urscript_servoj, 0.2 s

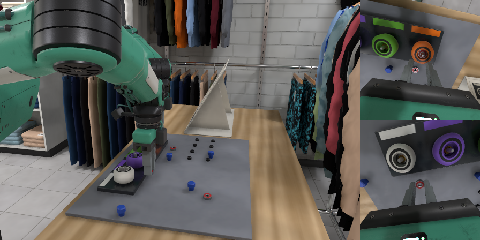R joints 105 31 -119 115 -87 65 -82, 495 -110 55, 1 1 -100, 30 95 1, 21. L joints 96 37 -105 111 -90 78 -124, 528 135 76, 0 0 -100, 30 95 0, 31. Torso joints 553. Base. Camera 503 -834 421, 10 95 -30, 100 -10 1
servoj([1.8378, 0.5389, -2.0779, 2.0090, -1.5169, 1.1383, -1.4319]) # right
rq_move(207) # right
servoj([1.6810, 0.6458, -1.8325, 1.9350, -1.5640, 1.3532, -2.1655]) # left
rq_move(184) # left
set_torso([0.553])
set_base([0.000, 0.000, 0.0000])

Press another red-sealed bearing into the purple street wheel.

servoj([1.8779, 0.4640, -2.0376, 2.0313, -1.4631, 1.1588, -1.3530]) # right
rq_move(255) # right
servoj([1.6648, 0.5741, -1.8411, 1.8071, -1.5494, 1.3352, -2.2232]) # left
rq_move(178) # left
set_torso([0.552])
set_base([0.000, 0.000, -0.0001])
